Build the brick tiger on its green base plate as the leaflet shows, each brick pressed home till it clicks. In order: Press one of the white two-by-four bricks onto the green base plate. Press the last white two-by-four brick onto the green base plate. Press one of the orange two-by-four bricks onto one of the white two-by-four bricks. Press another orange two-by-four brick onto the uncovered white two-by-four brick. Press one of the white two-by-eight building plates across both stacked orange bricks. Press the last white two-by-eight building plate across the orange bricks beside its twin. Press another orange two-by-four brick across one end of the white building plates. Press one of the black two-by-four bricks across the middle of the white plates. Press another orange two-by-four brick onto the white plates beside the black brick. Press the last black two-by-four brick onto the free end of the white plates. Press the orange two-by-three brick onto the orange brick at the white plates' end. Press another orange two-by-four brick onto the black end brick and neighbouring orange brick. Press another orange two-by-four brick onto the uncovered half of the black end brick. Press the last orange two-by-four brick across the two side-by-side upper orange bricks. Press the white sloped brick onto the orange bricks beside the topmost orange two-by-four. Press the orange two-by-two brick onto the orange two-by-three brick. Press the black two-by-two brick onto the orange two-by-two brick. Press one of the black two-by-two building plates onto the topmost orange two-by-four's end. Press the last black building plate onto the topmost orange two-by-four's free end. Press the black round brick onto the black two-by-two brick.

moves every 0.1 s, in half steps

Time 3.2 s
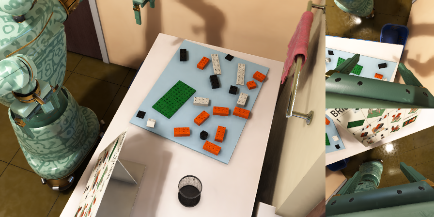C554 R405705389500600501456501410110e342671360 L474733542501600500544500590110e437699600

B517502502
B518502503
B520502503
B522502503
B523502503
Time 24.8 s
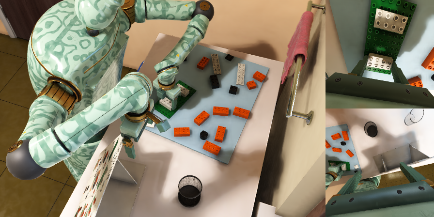C554 R477705373500600501463501407110e417671339 L497788463502600500577499436062e532716523

L498532500
hold
hold
L498514500
L498502502500500502510
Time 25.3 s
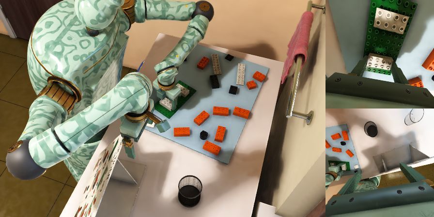C554 R477705373500600501463501407110e417671339 L497789463502600500577498436062e532716523

L498498500500500502509
hold
hold
L500494500
L502476498
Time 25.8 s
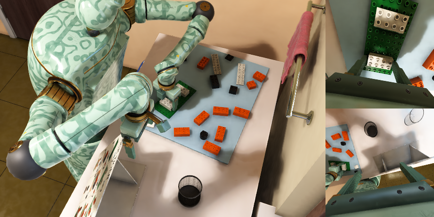C554 R477705373500600501463501407110e416671339 L496788463501600500577499436071e532716523

L509454491500498500500
L529448468500496500500
L548456444500494500504
L560472426500494500500
L564486421500494500500
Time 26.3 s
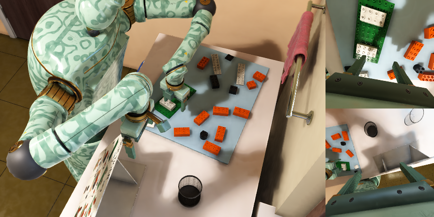C554 R477705373500600501463501407110e416671339 L506777452501600500579499439075e532707517

L566498419500494500500
L568504419500492500500
L568508419498492500500
L568508419498494498500
L568512419498494498500
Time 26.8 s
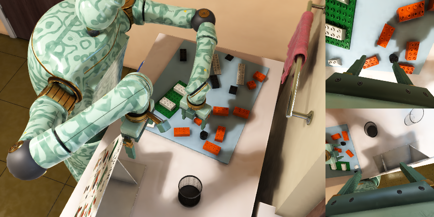C554 R477705373500600501463501407110e417671339 L524778430500600501583501445075e530710501

L566516419498492498500
L562516425498494498500
L553516436498494498500
L540518453
L526518470498498498500
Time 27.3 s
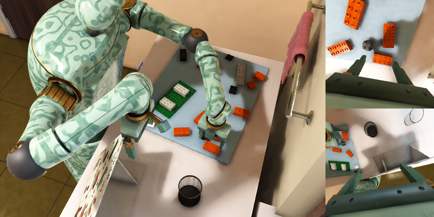C554 R477705373500600501463501407110e417671339 L540782411499600500586501449075e521717480

L513512487
hold
hold
hold
hold
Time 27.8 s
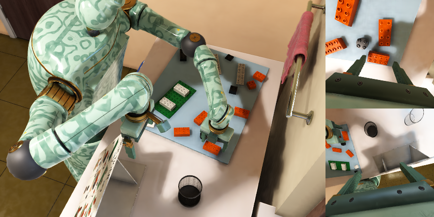C554 R477705373500600501463501407110e416671339 L541783410500600500586500450075e521718479

hold
L494504500
L490510501
L492522501
L498528502
L498524500
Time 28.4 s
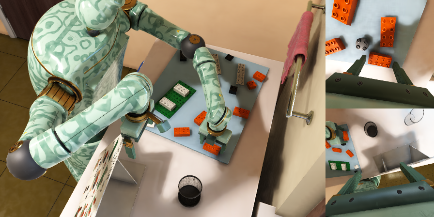C554 R477705373500600501463501407110e416671339 L540788411500600500586500450075e520720479

L498516500
hold
hold
hold
L500498500500500500460
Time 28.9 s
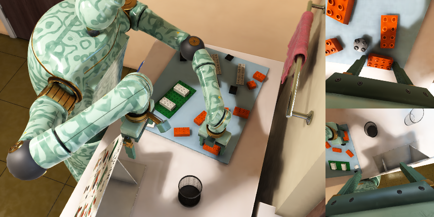C554 R477705373500600501463501407110e416671339 L540790410500600500586500450075e520722479

L500498500500500500460
L500500502500500500460
L500500502500500500490
L498486502500500500490
L496462504500500500490
